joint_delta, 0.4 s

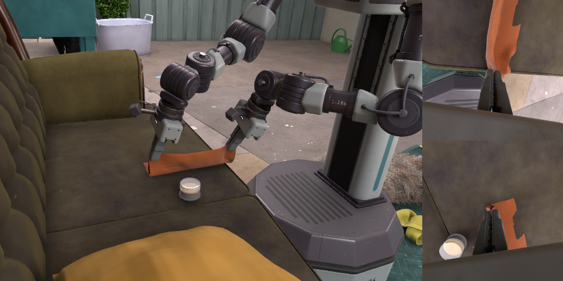R joints 33 -6 -39 55 -1 -77 39, 583 -17 461, 25 -14 -96, -1 -99 14, 3. L joints 6 16 -48 105 -29 -68 81, 365 -18 462, 32 -29 -90, -5 -96 29, 3. Torso joints 514. Camera 781 780 926, -37 -82 -44, -92 38 7

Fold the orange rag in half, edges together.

R521451346367594620565503 L473568524465520653470503
